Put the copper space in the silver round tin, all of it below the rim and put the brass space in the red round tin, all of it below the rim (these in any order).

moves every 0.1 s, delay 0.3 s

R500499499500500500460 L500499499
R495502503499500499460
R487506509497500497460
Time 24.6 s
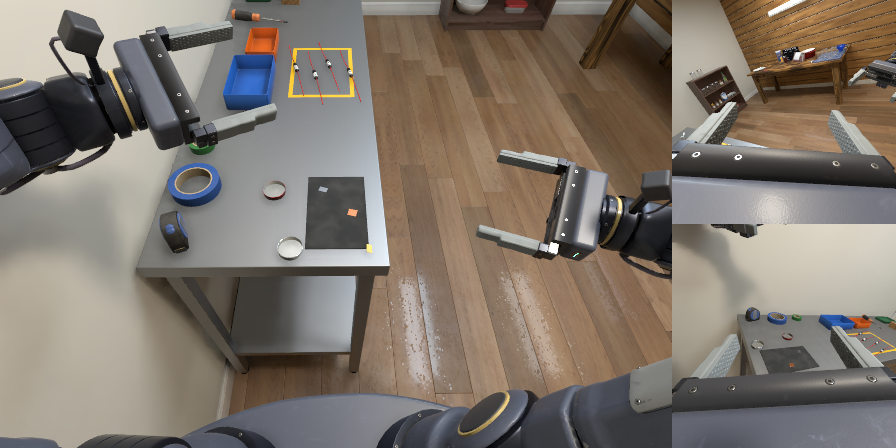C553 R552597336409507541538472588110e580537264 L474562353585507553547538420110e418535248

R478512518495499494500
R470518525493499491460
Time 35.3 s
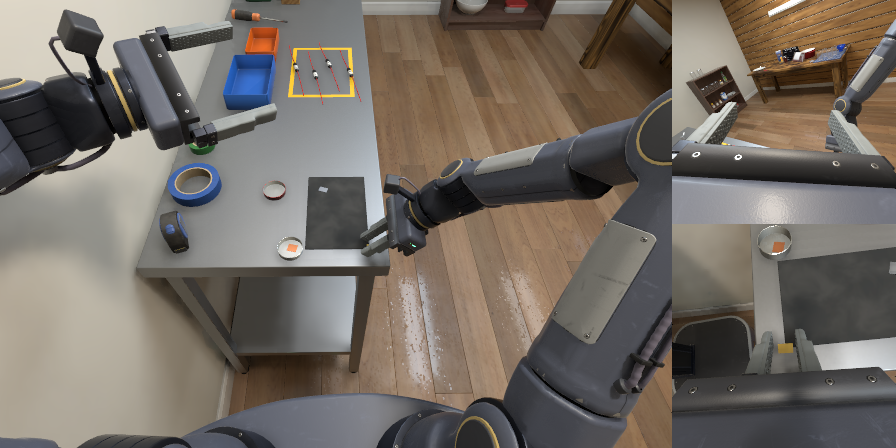C553 R513657352435576501502500600026e575552308 L474562353585507553547538420110e418535247

hold
R500501499500500499490
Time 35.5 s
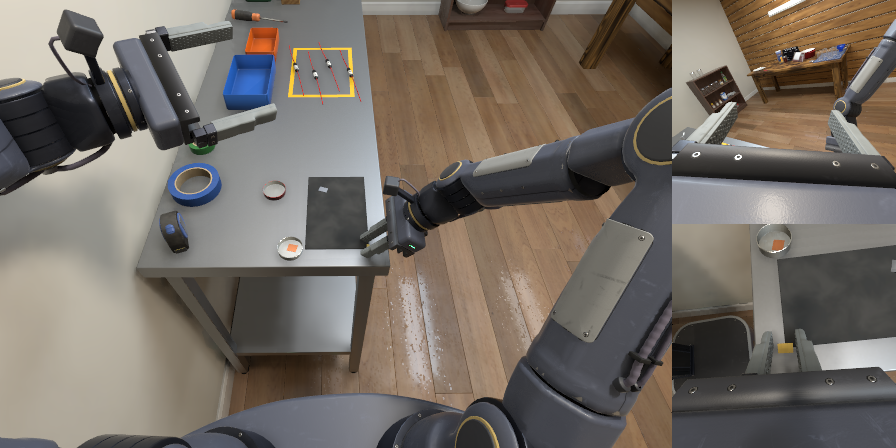C553 R513657352435576501502500600026e576552308 L474562353585507553547538420110e418535247

hold
hold
hold
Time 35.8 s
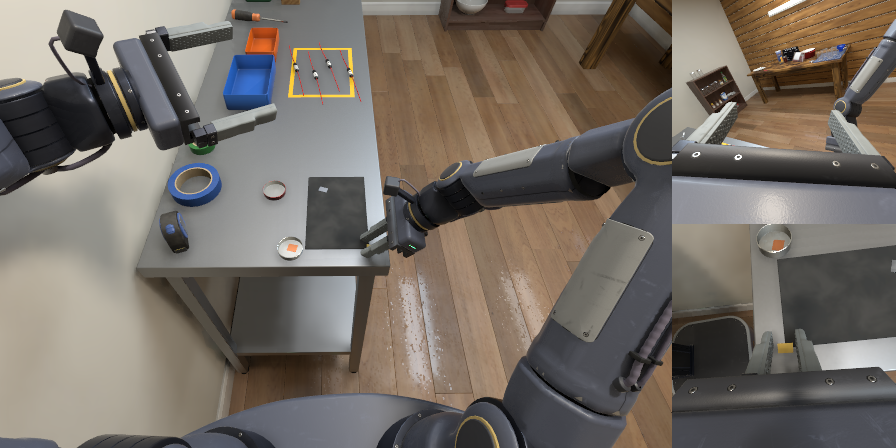C553 R513657353435576502502500600026e575552308 L474562353585507553547538420110e418535248

hold
hold
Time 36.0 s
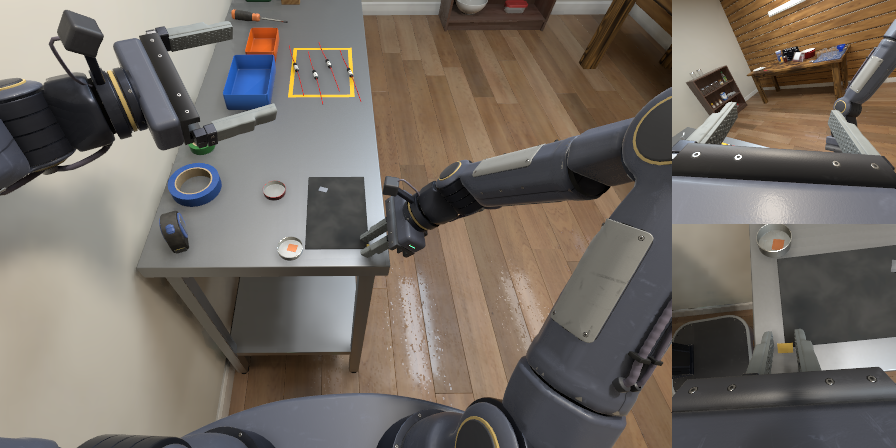C553 R513657353436577502502500600019e575552308 L474562353585507553547538420110e418535247

R500497499
R499493500
R493486505500502500500
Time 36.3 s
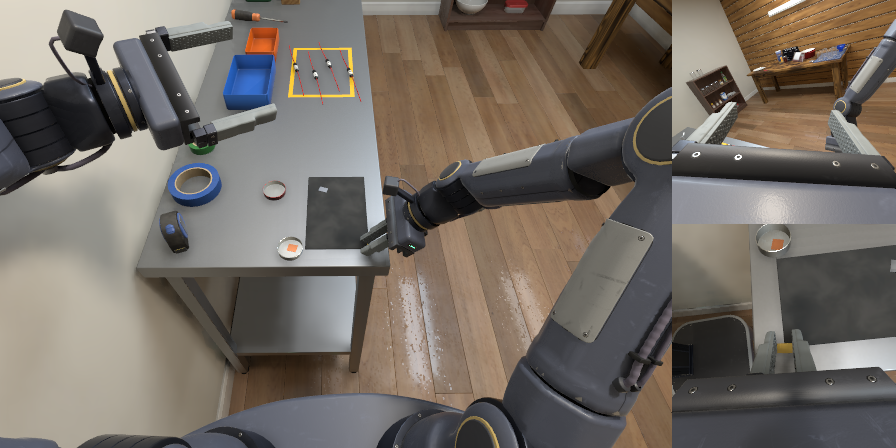C553 R513657353436577502502500600018e575552308 L474562353585507553547538420110e418535247

R485482510500504501500
R473483520500507501500
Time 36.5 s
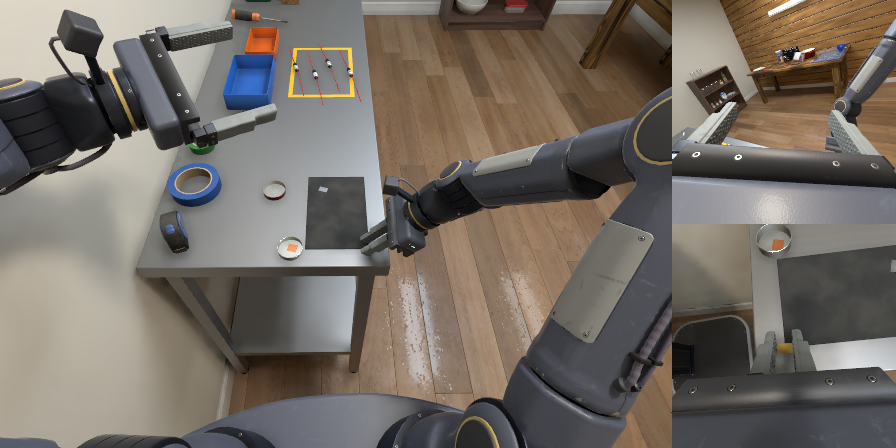C553 R513656353436577502502500600018e575551307 L474562353585507553547538420110e418535247

R463487528500508501500
R457491533501509501500
